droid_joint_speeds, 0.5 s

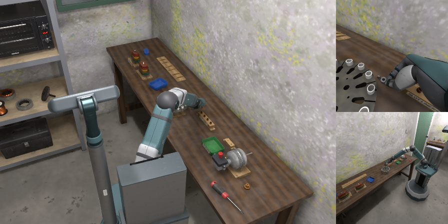R joints 45 39 89 7 41, 581 -465 833, 45 11 -89, 24 -97 0, 0, tips 15 37 124, 17 50 125, 6 44 72. Torso joints 478. Base. Camera -822 182 2035, 74 -25 -63, -32 -95 0

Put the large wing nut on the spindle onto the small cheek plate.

[0.00, -0.35, 0.02, 0.33, 0.00, 1.00, 0.000, 0.002, 0.000, 0.000, 0.000, 0.000, 0.000, 0.000, -0.009, 0.000, 0.000, 0.000, 0.000]
